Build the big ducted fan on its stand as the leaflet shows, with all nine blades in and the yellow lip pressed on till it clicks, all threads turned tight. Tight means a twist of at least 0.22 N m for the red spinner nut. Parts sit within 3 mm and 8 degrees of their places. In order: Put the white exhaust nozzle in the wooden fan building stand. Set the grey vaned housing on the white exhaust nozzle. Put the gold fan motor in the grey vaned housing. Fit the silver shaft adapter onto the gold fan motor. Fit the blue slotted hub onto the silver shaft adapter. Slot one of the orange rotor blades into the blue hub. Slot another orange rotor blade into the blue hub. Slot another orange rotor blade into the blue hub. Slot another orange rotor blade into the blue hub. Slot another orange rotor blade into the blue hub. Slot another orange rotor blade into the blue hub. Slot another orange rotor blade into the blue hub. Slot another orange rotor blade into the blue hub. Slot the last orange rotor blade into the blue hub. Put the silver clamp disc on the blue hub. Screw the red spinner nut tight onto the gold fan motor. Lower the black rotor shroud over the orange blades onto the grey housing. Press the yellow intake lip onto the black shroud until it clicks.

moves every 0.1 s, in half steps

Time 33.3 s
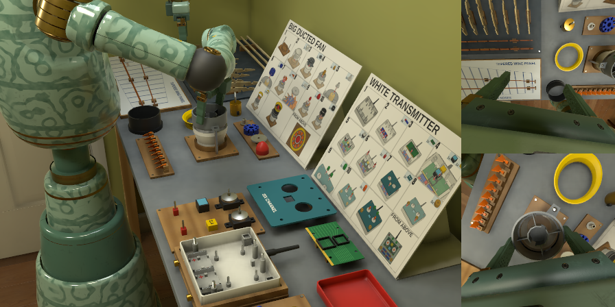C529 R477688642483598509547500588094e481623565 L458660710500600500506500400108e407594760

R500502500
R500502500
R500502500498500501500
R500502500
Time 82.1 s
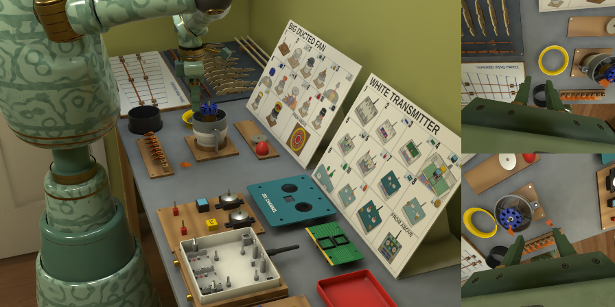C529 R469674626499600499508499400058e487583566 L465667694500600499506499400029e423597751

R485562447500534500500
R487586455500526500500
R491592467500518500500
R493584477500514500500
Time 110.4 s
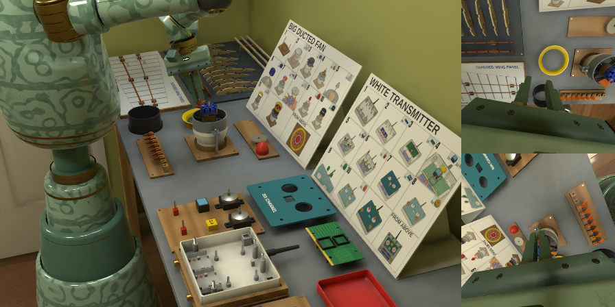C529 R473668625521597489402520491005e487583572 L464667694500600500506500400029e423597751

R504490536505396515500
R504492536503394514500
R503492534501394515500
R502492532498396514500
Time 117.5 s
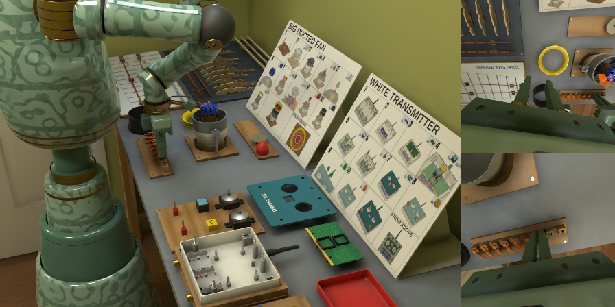C529 R446705619499600499529500404005e487605579 L465667694500600500506500400029e423597751

R500474500
R503466501500500500507
R507462505500498500500
R515452513
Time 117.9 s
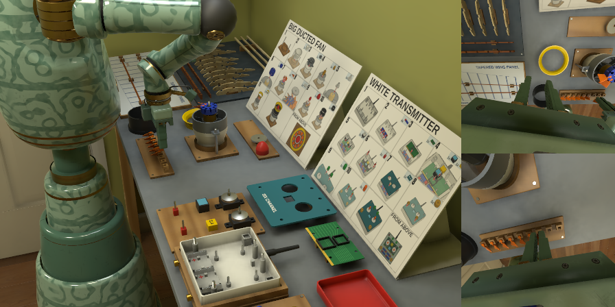C529 R447698620499600500530500405005e487600579 L465667694500600500506500400029e423597751

R526440521500498500500
R537428531500496500500
R546424535500494500500
R552422539500494500500
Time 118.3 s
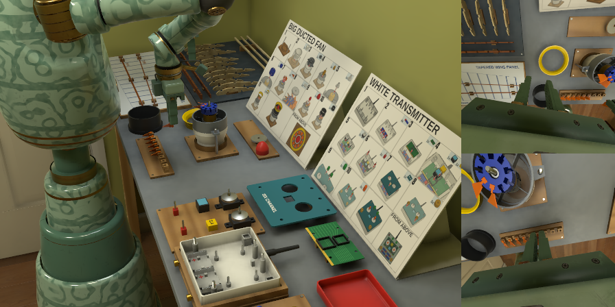C529 R455682627499600500533500406005e487586578 L465667694500600500506500400029e423597751

R556428542498494501500
R556450542498494501500
R556474542500494500500
R558494541502494499500
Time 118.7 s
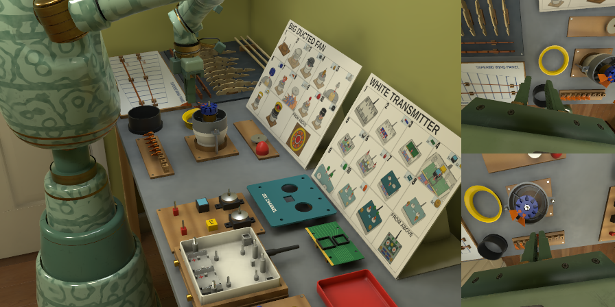C529 R467673636499600499537500407005e486577579 L464667694500600500506500400029e423597751

R554504538502494499500
R537514526
R518520514499496498500
R506514504499498498500
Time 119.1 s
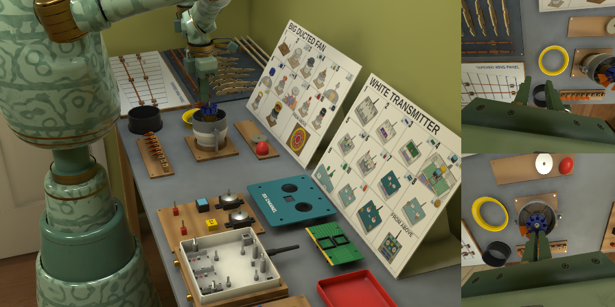C529 R474677641499600499540499409005e486579582 L465667694500600500506500400029e423597751

hold
hold
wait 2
R497500499
R497504499
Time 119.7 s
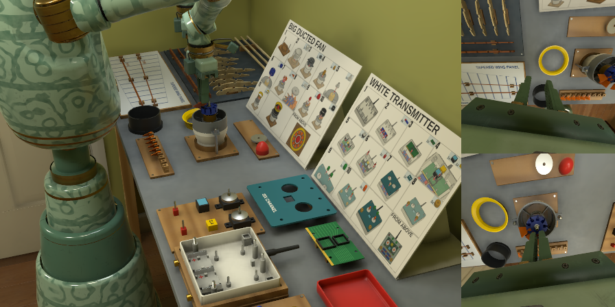C529 R474677641499600499540499408005e486580583 L465667694500600500506500400029e423597751

R497506499
R500506500
R500506500
R500508500
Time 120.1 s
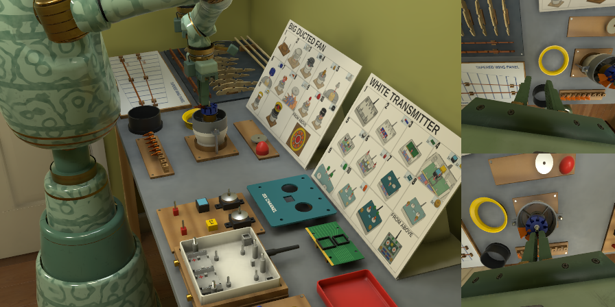C529 R474678641499600499540499408005e486581583 L465667694500600500506500400029e423597751

R499508498
R499506498
R498504501500514500500
R498502505500540500500
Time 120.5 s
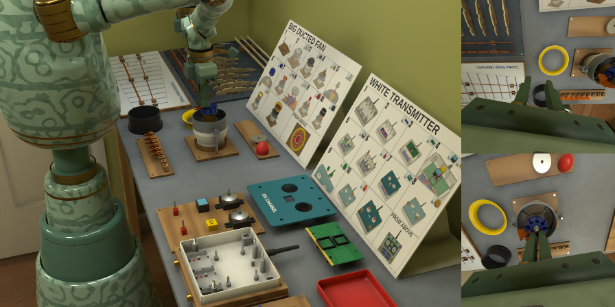C529 R474680641499600499533499405005e486582583 L465667694500600500506500400029e423597751

R496500506502560499500
R498500505501566497500
R499500507500566500500
R501500506500566500500
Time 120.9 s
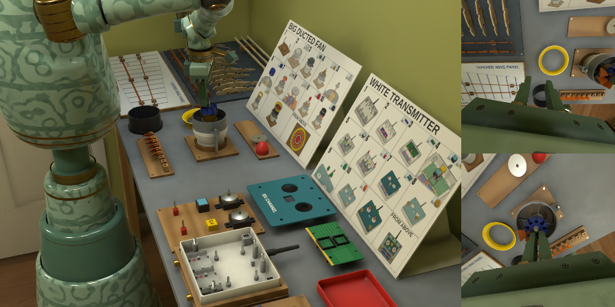C529 R474680642499600499484499401005e487585583 L464667694500600500506500400029e423597751

R500500504500550500500
R499498503500524500500
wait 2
R499500498
hold
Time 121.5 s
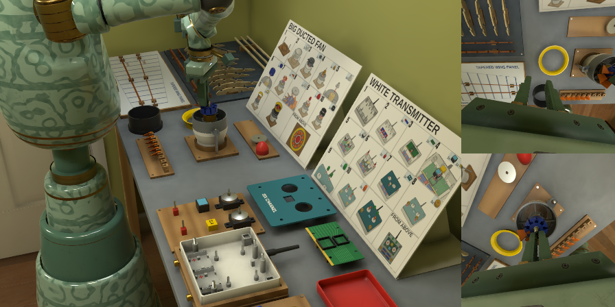C529 R474680643499600499468499405005e487586583 L465667694500600500506500400029e423597751

hold
hold
R499500498
hold
hold
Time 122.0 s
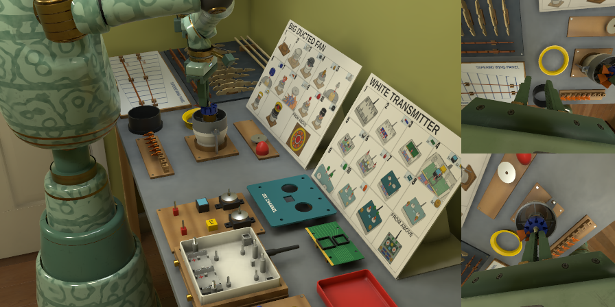C529 R474680642499600499468499405005e487586582 L465667694500600500506500400029e423597751

hold
R500500500499502498510
R500500500499502498505
R500500500500500500500
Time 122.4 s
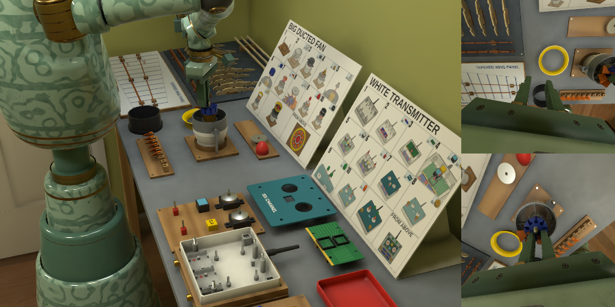C529 R474680642499600499468499405010e487586583 L465667694500600500506500400029e423597751

hold
R497486499
R497466499
R491460495500494500500
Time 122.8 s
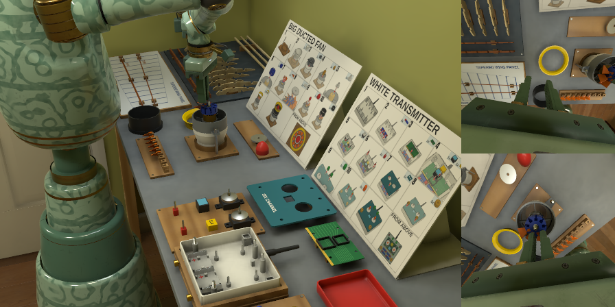C529 R474676642499600499468499405010e487584582 L465667694500600500506500400029e423597751

R481470489500488500500
R466488481500480500500
R451504473500472500500
R441524466500466500500
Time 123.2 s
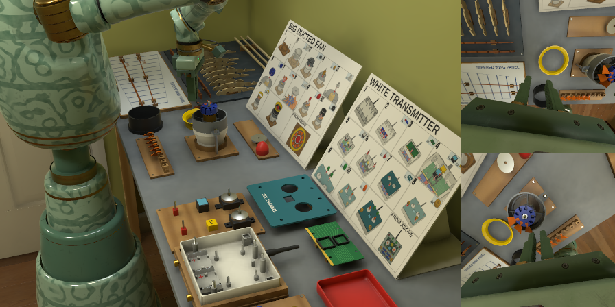C529 R466675638500600499485499401010e487581580 L465667694500600500506500400029e423597751

R439542465500464500500
R438558463499464503500
R439572465499466503500
R441580466500466500500
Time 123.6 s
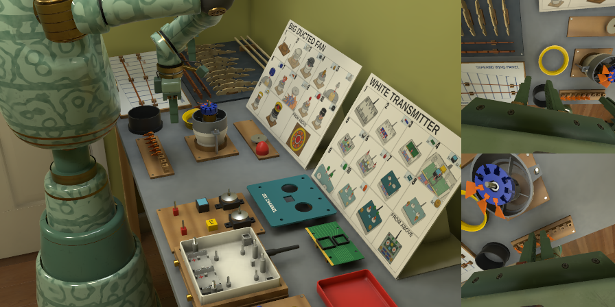C529 R453688630499600499511499401010e487587583 L465667694500600500506500400029e423597751

R444582467500468500500
R454570474500474500500
R468550480500482500500
R481528489500488500500
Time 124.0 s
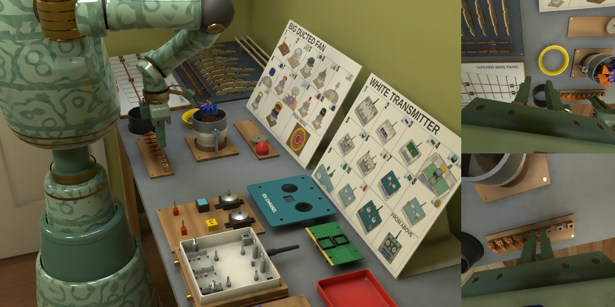C529 R444701625499600499528499404010e486599588 L465667694500600500506500400029e423597751

R491510495
hold
hold
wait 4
R501500502
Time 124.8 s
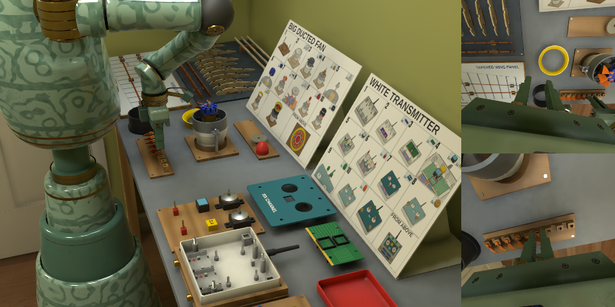C529 R444702625499600499529499404010e486600589 L465667694500600500506500400029e423597751

hold
R500498500
hold
hold
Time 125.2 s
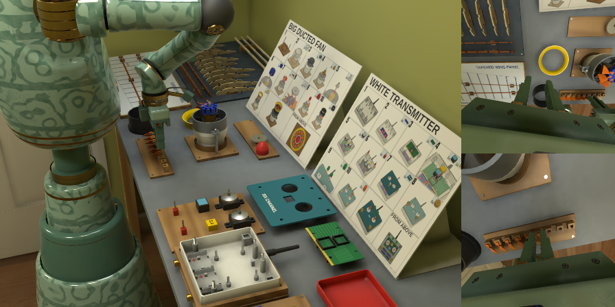C529 R444702625499600499529499404010e486600589 L465667694500600500506500400029e423597751

R500508500
R500518500
R497518499
R497512499
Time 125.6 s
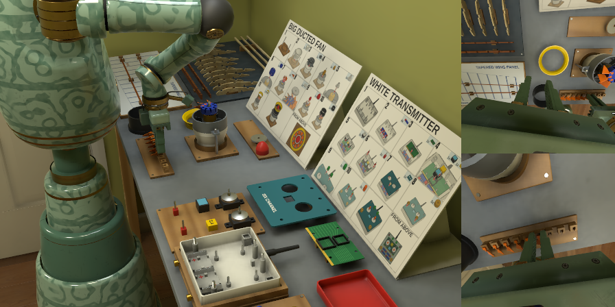C529 R444705625499600499529499404010e486602589 L465667694500600500506500400029e423597751

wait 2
R500500500
hold
R500500500500500500496
hold
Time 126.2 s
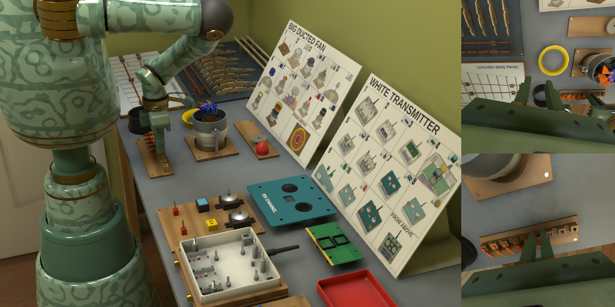C529 R444706625499600499529499404005e486603589 L465667694500600500506500400029e423597751

hold
hold
R500496500500500500497
R500486500
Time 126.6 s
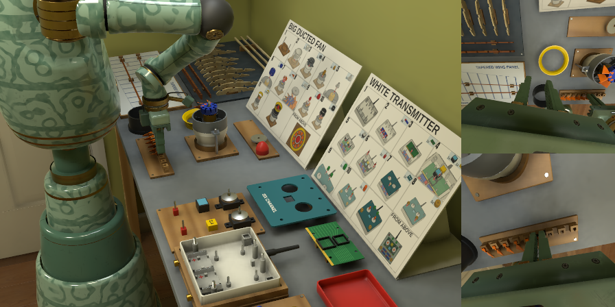C529 R444705625499600499529499404005e486603589 L465667694500600500506500400029e423597751

R500476500
R503468501502500499507
R506460504
R516450510500498500500
